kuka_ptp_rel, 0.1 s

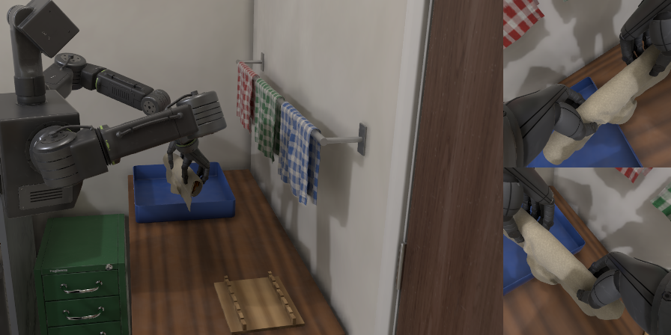R joints 104 8 -109 97 79 -63 95, 474 92 168, -26 13 -96, 96 5 -26, 11, tips 13 28 103, 18 52 105, 3 52 104, -10 50 103, -23 52 92. L joints 114 61 -123 115 85 -52 47, 483 223 170, -27 -10 -96, -95 19 25, 14, tips 13 -27 104, 18 -56 105, 3 -53 105, -11 -50 102, -23 -53 92. Torso joints 702. Base. Camera -141 -1421 781, 45 83 -33, 88 -47 2

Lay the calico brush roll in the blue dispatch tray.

R: PTP_REL {A1 -0.04, A2 0.05, A3 -0.01, A4 -0.06, A5 0.02, A6 0.05, A7 -0.10}
R: GRIP(0.5)
L: PTP_REL {A1 -0.05, A2 -0.12, A3 0.01, A4 -0.11, A5 0.04, A6 0.02, A7 0.01}
L: GRIP(0.3)
SET_base({forward 0.8, left -0.6, turn_left 0.11})
